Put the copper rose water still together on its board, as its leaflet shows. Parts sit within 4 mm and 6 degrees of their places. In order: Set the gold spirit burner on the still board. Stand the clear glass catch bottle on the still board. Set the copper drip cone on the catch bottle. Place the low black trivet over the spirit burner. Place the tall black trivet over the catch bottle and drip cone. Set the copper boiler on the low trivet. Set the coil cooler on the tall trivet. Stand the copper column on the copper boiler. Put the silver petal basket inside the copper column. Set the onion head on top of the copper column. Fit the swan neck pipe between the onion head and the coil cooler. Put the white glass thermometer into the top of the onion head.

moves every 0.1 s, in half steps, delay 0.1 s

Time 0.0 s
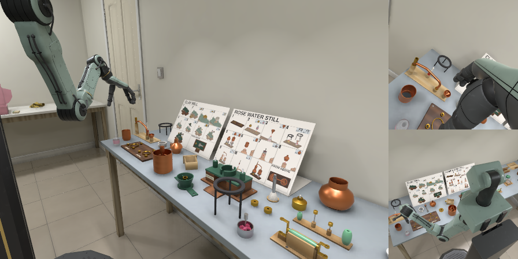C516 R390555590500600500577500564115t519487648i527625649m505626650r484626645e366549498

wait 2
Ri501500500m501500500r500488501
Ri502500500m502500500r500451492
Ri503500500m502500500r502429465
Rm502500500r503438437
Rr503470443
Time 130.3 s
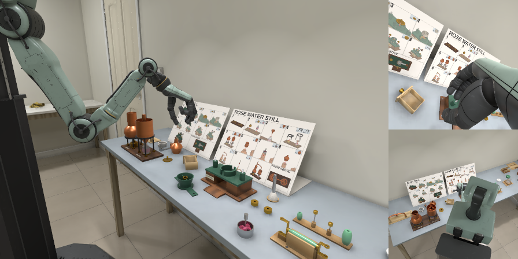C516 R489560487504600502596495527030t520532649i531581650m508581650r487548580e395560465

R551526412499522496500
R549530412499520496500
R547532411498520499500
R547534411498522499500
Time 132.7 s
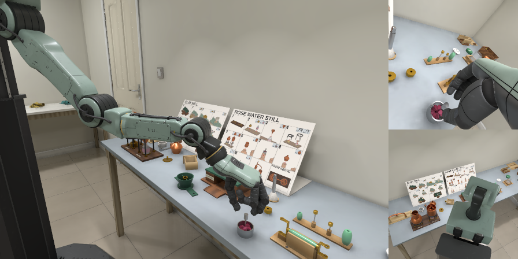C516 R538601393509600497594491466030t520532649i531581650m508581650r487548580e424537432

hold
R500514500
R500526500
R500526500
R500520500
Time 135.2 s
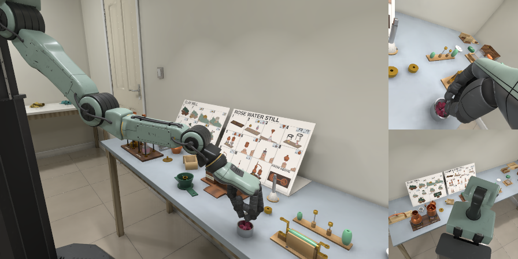C516 R538606393509600497594491466001t520545648i531565650m508564649r487548576e425536431

R500476500r500500497
R500474500r500501497
R500484500
Rr500501497
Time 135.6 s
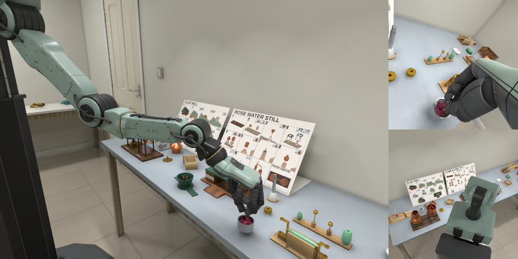C516 R538601393509600497594491466001t520545649i531565650m508564650r487549572e424537432

hold
Rr500501497
R499498502
R490496509
R477494518
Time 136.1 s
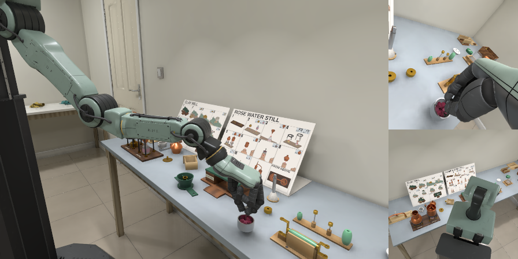C516 R538601394509600497594491466001t520545649i531565650m508564650r487550569e423538432

R462492531500496500500
R448488543500494502500t499508497i499495498r500501499
R438486550500490502500t499509497m499495498
R431484555502484501500t500510497i499494498
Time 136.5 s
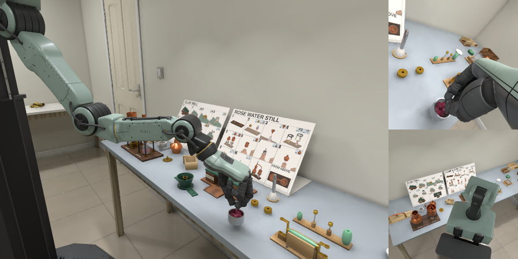C516 R530599400509600497594491468001t520545649i531565650m508564650r487550568e415546437

R426484561502480501500i499495498
R422484563502478501500
R420484564502476501500m500495497
R420482564500476502500
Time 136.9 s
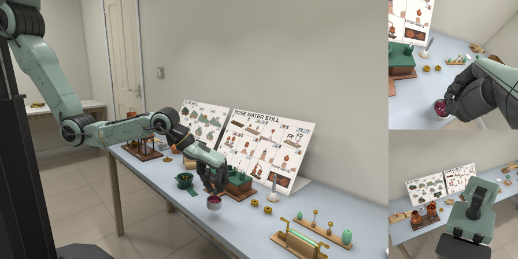C516 R514595413509600498598491481000t519545648i531564650m508563650r487551567e399557443

R421482566501476504500
R421482566503476503500
R423482565503476503500
R423480565503476503500
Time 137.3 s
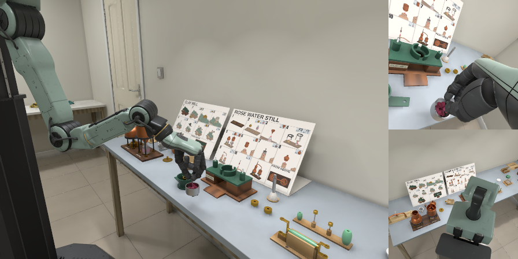C516 R494591429509600500600491501000t519545648i531564650m508563650r487551567e381565450

R423480567503476503500
R424480569503476503500
R429478572503478503500
R436474577503478503500
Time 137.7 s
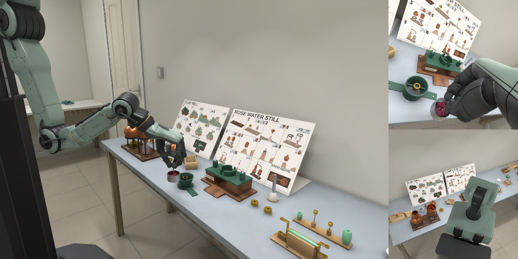C516 R477586444508600502598492518000t519545648i531564650m508563650r487551567e368567455

R450470584502482501500
R464468591502488501500
R475470588
R485472577500496502500
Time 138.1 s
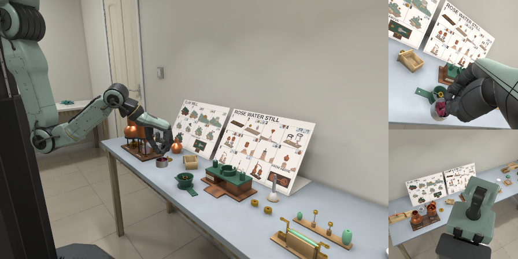C516 R467580460507600503596492529000t519545648i531564650m508563650r487551567e363568457

R493478559
R498484537
R501492520
Rt501508498i499496499
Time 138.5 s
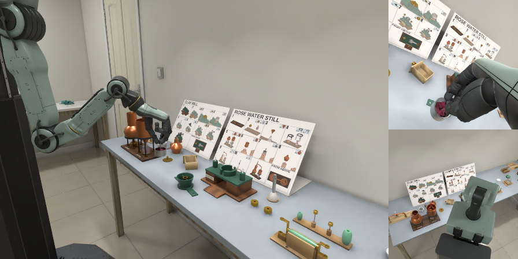C516 R465575473507600503595493530000t519545648i531564650m508563650r487551567e363568459

Rt501507498i499497499m500496499
R500500500502500500500
hold
hold
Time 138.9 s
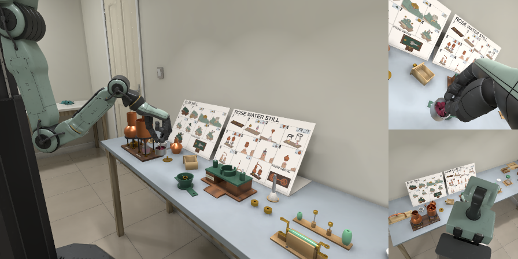C516 R465575474507600504595492530000t520545649i531565650m508564650r487551567e363568459

B495500500
B483500500
B470500500
B463500499
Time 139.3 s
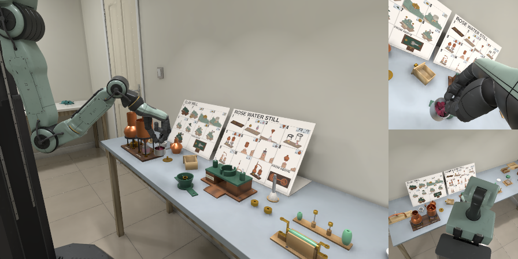C516 R461575475506600504595493530000t520545649i531565650m508563650r487551567e356568459

R492494500 B466500499
B476500500
hold
hold
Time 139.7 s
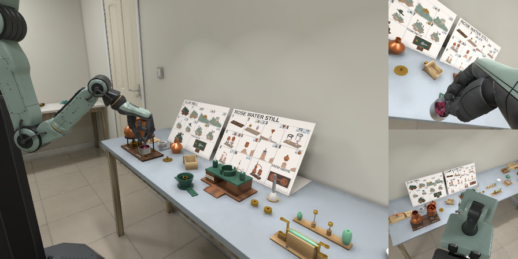C516 R447574476507600504595492530000t520545649i531565650m508563650r487551567e345568460

hold
hold
hold
R493492512
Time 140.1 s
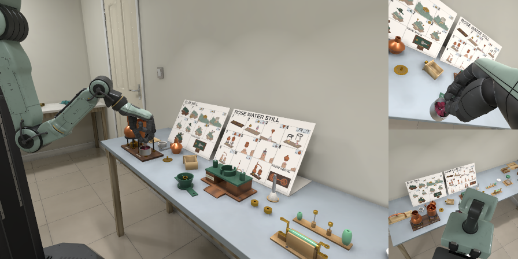C516 R448575475507600504595492530000t520545649i531565650m508563650r487551567e346568460

R491488525
R482480545
R471470562m500495497
R464460576500496500500t500507498
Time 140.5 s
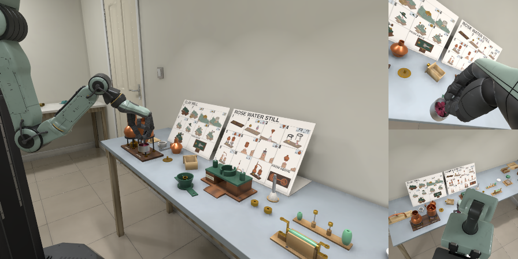C516 R445571483507600504595492530000t520545649i531565650m508563650r487551567e345568461

R462456583500490500500t500508497i499496498
R462458585500484502500t500509497i499495498
R463458587502480501500t500510497
R461458587502478501500
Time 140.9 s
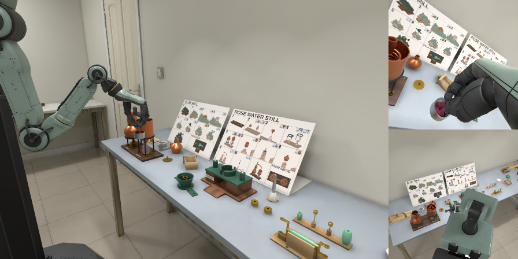C516 R436562501507600504592492538000t520545648i531565650m509563650r487551567e350568464

R461458587500478502500m499494497
R461460589500476502500
R462462591503476503500
R464466591503476503500
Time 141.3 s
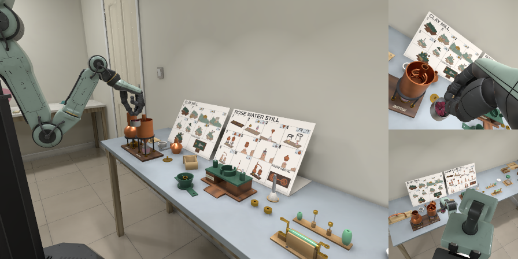C516 R428554518506600505586493551000t520545649i532565650m508563650r487551567e355566470

R464470593500474502500
R465474595500474502500
R467480596502476501500
R469486598502476501500
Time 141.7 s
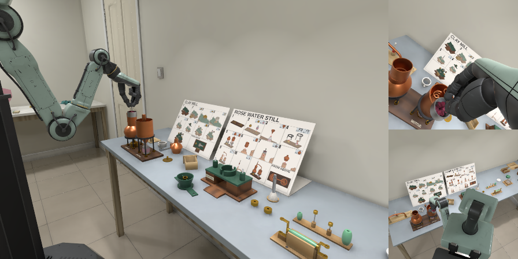C516 R420547539504600505575494566000t520545648i532565650m508563650r487551567e362563481

R470492600500476502500
R470496601500478502500
R470498600502482501500
R473504586502486501500
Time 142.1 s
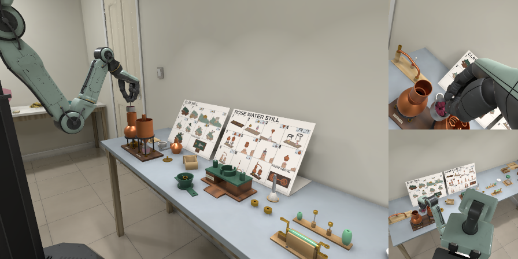C516 R413545560502600505563495578000t520545648i532565650m508563650r487551567e365559493

R480510571
R488514546502496500500
R495516524
R500512508t500508498i498496499m500495498
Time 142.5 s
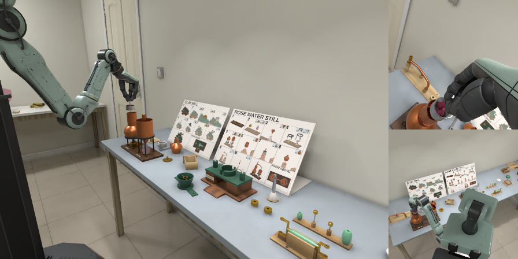C516 R408548577501600505557495582000t520545648i532565650m508563650r487551567e363557499

Rt500506498i498497499m500496498
hold
R500500500502500500500
hold
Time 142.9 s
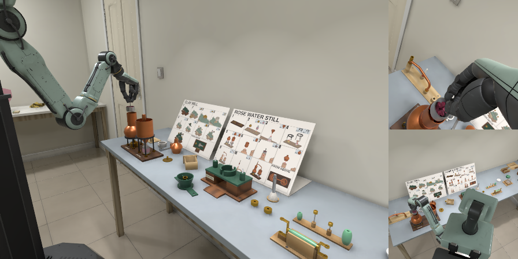C516 R408549577501600506557494582000t520545649i531565650m508563650r487551567e363557499

hold
hold
R502504500
R502508500501500498500
R502508500
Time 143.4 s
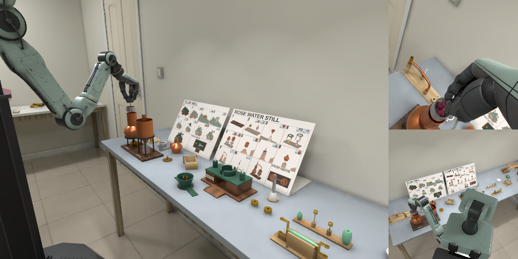C516 R408549577501600507557493582000t520545649i531565650m508563650r487551567e362558498

R500506500
R500508500
R500510500
R500510498
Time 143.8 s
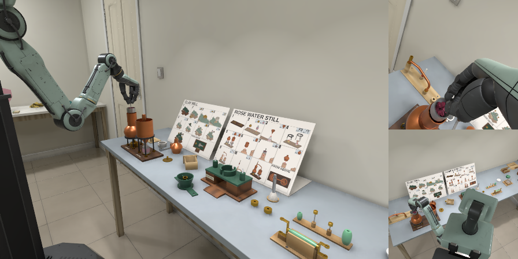C516 R408551577502600508557493582000t520545649i531565650m508563650r487551567e361559496

R500510498
R500510500
R500510500
R500510500
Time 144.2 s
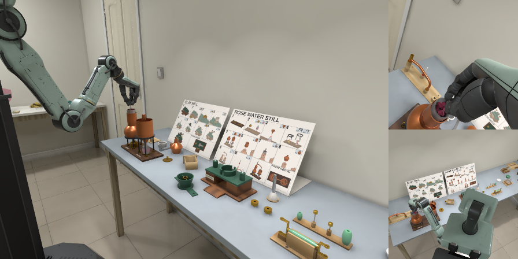C516 R408553577502600507557493582000t520545649i531565650m508563650r487551567e361559495

R500510500
R500510500
R500510500
R500510500
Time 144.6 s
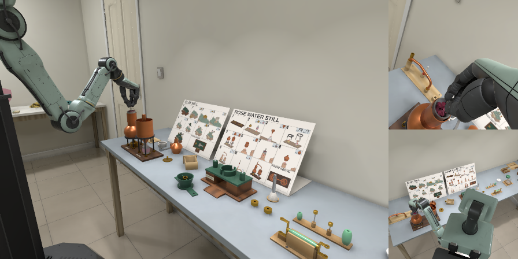C516 R408556577502600507557493582000t520545649i531565650m508563650r487551567e360560494

R500510500
R500510498
R500510498
R500510500
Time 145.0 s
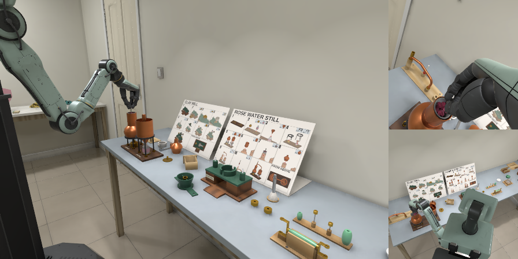C516 R408558577502600507557493582000t520545649i531565650m508563650r487551567e359561493

R500510500
R498512500
R498512500
R500510500
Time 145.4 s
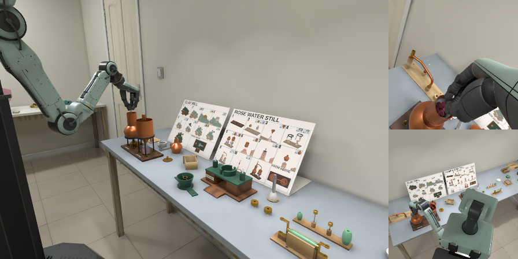C516 R408560577502600507557493582000t520545649i531565650m508563650r487551567e358561491

R500510500
R500510500
R500508500
R500506500
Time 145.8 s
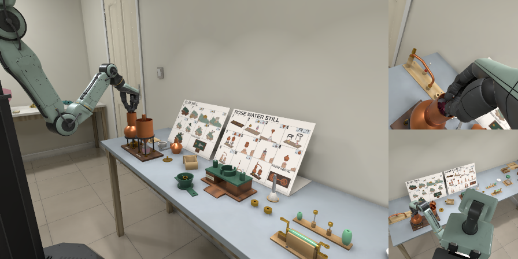C516 R408563577502600507557493582000t520545649i531565650m508563650r487551567e357562490

hold
hold
hold
Rt500504499i500498499m500498499
R500498498t500501500i500499500m500499500
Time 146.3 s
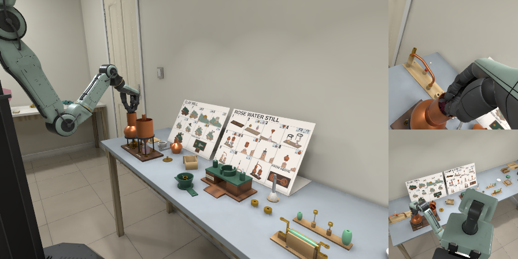C516 R408564577502600507557493582000t520545649i531565650m508563650r487551567e357562490

Rt500499500i500501500m500501500
hold
Rt500499500i499501500m500501500
Rt500499500i500501500m500502500
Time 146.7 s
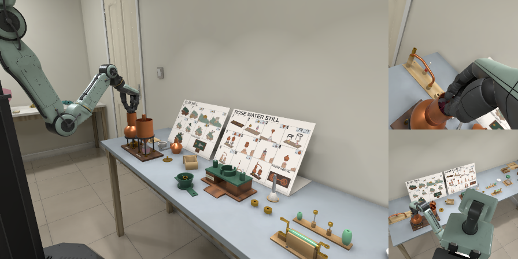C516 R408563577502600508557493582003t520543649i531567650m508564650r487551567e357562489

Rt500495500i500505500m500505500
Rt500496500m500506500
Rm500505500
Rt500501500i500501500m500501500
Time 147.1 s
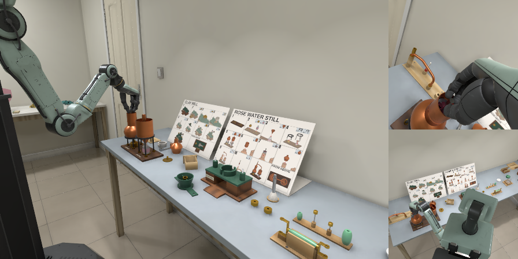C516 R408563577502600508557493582012t519539649i531572650m508570650r487551567e357562489

Rm500502500r500498505
Rr500499506
Rr500499506
Rr500499507
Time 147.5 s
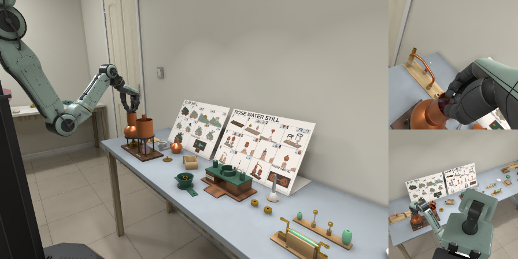C516 R408563577502600508557493582012t520541649i531572650m508571650r487550573e357562489

Rr500499506
R500496500r500499505
R500486500
R504474499
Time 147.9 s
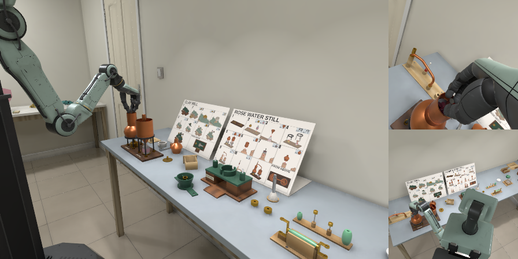C516 R408562577502600508557493582012t520541649i531572650m508572650r487548579e357562490

R514466499
R534472496t500497500i500503500m500503500
R561488490498498500500t500494500i500506500m500506500
R586502488498494500500t500491500i500509500m500509500
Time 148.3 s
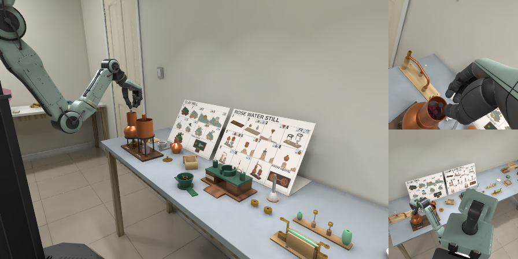C516 R414557577502600507557493582014t520539649i531573650m508573650r487548580e361560493

R600510487500492498500t500490500i500510500m500510500
R603518484501490498500
R597524483501488498500
R590538479501488498500t500498500
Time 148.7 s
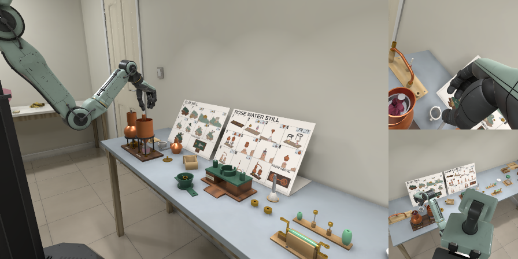C516 R435560574502600507551493586035t519529649i531584650m508583650r487548580e372557494

R584554474501488498500
R579566471501488498500
R575574468501490498500
R570578465501490498500
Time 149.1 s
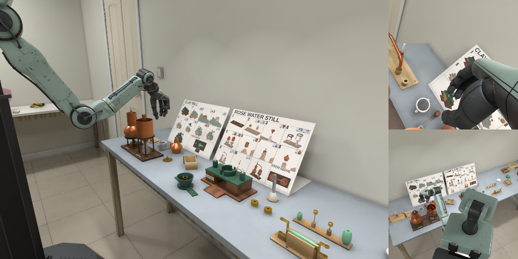C516 R456574567502600508541492591037t519528649i531584650m508584650r487548580e381554489

R566580464501488496500
R562578467499490496500
R559574470500494498500
R547562474
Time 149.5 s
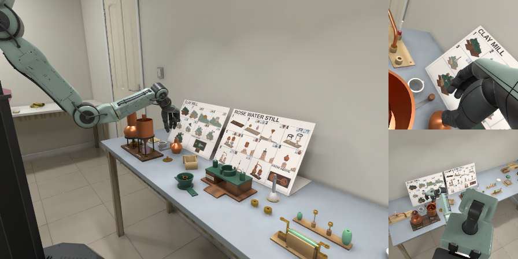C516 R470591560502600507534492594037t519528649i531584650m508584650r487548580e388551486

R532542480
R518524490
R507510496
hold
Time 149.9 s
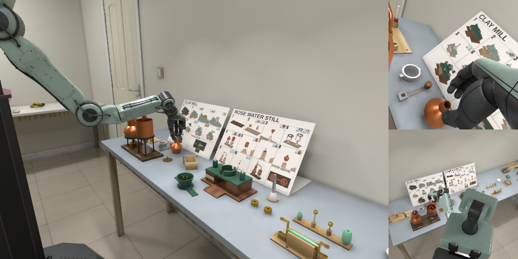C516 R475597557502600508534492594037t519528649i531584650m508584650r487548580e391550486

hold
R498506500
R498514500
R498522500
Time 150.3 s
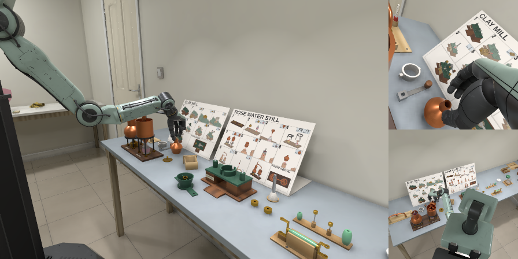C516 R475599557503600508534492594037t519528649i531584650m508584650r487548580e390550486

R500526500
R500522500
R500514500
hold
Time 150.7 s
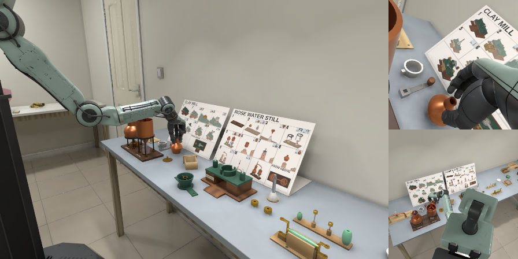C516 R475604557503600508534492594037t519528649i531584650m508584650r487548580e390550485

hold
Rt500503500i500497500m500499500
Rt500506500i500494500m500495500
Rt500509500i500491500m500492500
Rt500511500i500489500m500489500
